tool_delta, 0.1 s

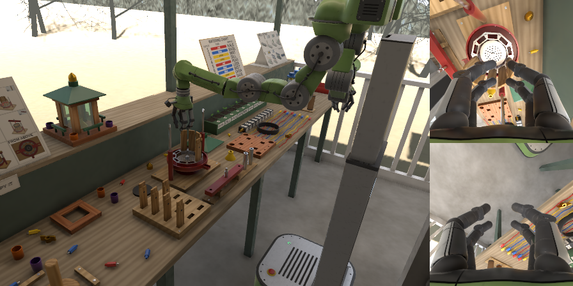R 770 584 1700, 0 100 0, -98 0 -18, 35, tips 18 -26 147, 18 26 147, -18 26 147, -18 -26 147. L -122 552 1276, -1 100 2, -64 -2 77, 18, tips 18 17 147, 18 -17 147, -18 -17 147, -18 17 146. Base. Camera 785, 2 44 90, 100 -5 0

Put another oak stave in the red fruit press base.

R500500500500500500501t500499500i500500500m500500500r500499500 L509463497501500461501t500500500i500500500r500500500 B500500500
